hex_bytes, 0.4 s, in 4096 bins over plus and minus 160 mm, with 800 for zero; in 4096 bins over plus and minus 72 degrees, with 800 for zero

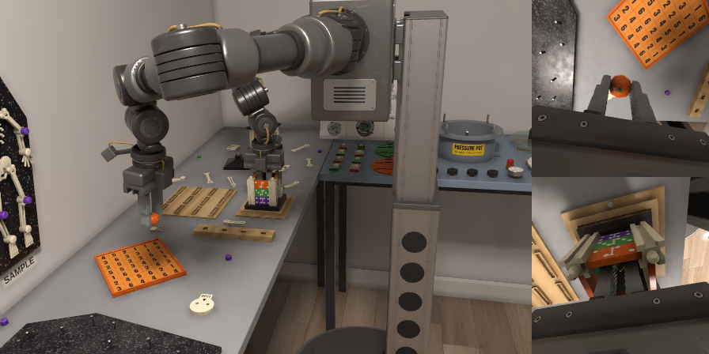R -30 597 1407, -1 100 0, 97 1 -25, 12. L -262 462 974, -9 100 4, 41 0 91, 29. Base. Camera 655, -2 37 93, 100 5 0

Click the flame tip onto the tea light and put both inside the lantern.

7FE800805800800800C02800800800800800800FFD800800800
